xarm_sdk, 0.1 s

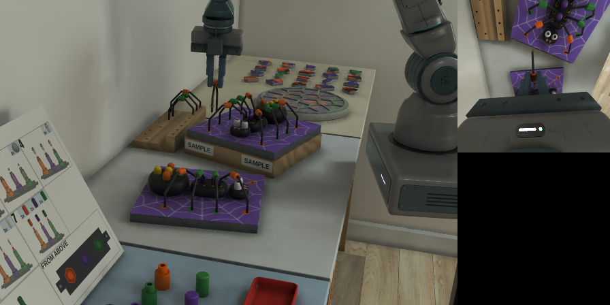R 550 -14 1018, 1 -9 -100, -100 6 -1, 12. Base. Camera 465 1450 1419, 3 -93 -36, -100 -5 5
arm.set_servo_cartesian([549.6, -14.2, 1018.3, -179.3, -5.2, -93.4])
arm.set_gripper_position(96)
base.move(0.0, 0.0, 0.0)

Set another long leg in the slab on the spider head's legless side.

arm.set_servo_cartesian([524.3, 40.4, 1022.0, -179.2, -5.3, -110.9])
arm.set_gripper_position(3)
base.move(0.1, 0.0, 0.0)
